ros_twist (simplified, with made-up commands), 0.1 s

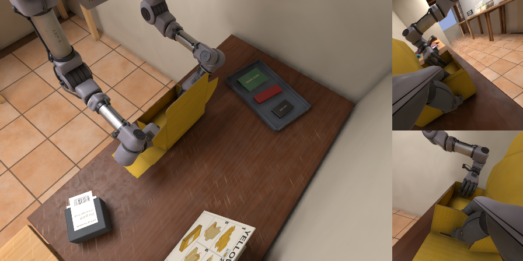R 264 -124 822, -36 23 -90, 5 97 23, 0, tips 16 41 124, 21 54 125, 5 57 127, -12 56 121, -29 51 110. L 237 122 831, -15 -9 -98, -2 100 -9, 8, tips 18 -49 121, 23 -72 125, 5 -72 124, -13 -72 121, -33 -73 109. Base. Camera 730 -385 1769, -31 38 -87, 72 69 5

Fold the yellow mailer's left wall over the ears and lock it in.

right_twist: {linear: {x: 0.000, y: 0.000, z: 0.000}, angular: {x: 0.00, y: 0.00, z: 0.00}}
right_gripper: {position: 0.000}
right_thumb: {thumb_x: 0.000, thumb_y: 0.000, thumb_z: 0.000}
right_index: {index_x: 0.000, index_y: 0.000, index_z: 0.000}
right_middle: {middle_x: 0.000, middle_y: 0.000, middle_z: 0.000}
right_ring: {ring_x: 0.000, ring_y: 0.000, ring_z: 0.000}
right_little: {little_x: 0.000, little_y: 0.000, little_z: 0.000}
left_twist: {linear: {x: 0.000, y: 0.003, z: 0.000}, angular: {x: 0.04, y: -0.15, z: 0.04}}
left_gripper: {position: 0.000}
left_thumb: {thumb_x: -0.003, thumb_y: -0.009, thumb_z: 0.000}
left_index: {index_x: -0.005, index_y: 0.012, index_z: -0.006}
left_middle: {middle_x: 0.000, middle_y: 0.013, middle_z: -0.005}
left_ring: {ring_x: 0.000, ring_y: 0.019, ring_z: -0.003}
left_little: {little_x: 0.001, little_y: 0.012, little_z: 0.000}
cmd_vel: {linear: {x: 0.000, y: 0.000}, angular: {z: 0.00}}
